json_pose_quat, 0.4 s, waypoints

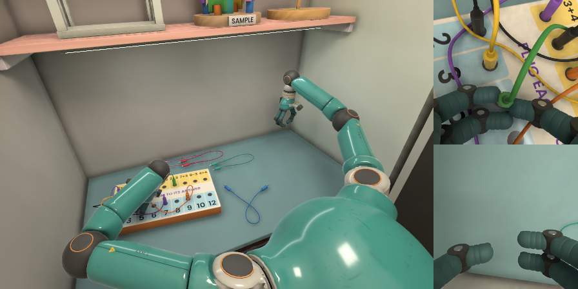R 601 -454 173, 0 1 -100, -3 100 1, 22, tips 0 -20 129, 12 19 131, -12 19 131. L 612 301 57, 41 30 -86, 74 -66 13, 0, tips 0 11 129, 12 -13 132, -12 0 126. Base. Camera -77 373 716, 72 -44 -54, -55 -84 -4
{"right": {"position": [0.601, -0.454, 0.173], "rotation": [0.001, 0.016, -1.000, -0.003], "gripper": 0.022, "thumb": [0.000, -0.020, 0.129], "index": [0.012, 0.019, 0.131], "middle": [-0.012, 0.019, 0.131]}, "left": {"position": [0.612, 0.301, 0.057], "rotation": [0.048, -0.873, -0.410, -0.259], "gripper": 0.000, "thumb": [0.000, 0.011, 0.129], "index": [0.012, -0.013, 0.132], "middle": [-0.012, 0.000, 0.126]}, "base": [0.000, 0.000, 0.000]}

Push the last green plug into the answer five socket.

{"left": {"position": [0.612, 0.300, 0.054], "rotation": [0.053, -0.874, -0.409, -0.257], "thumb": [0.000, -0.006, 0.117], "index": [0.012, 0.006, 0.121], "middle": [-0.012, 0.005, 0.123]}}
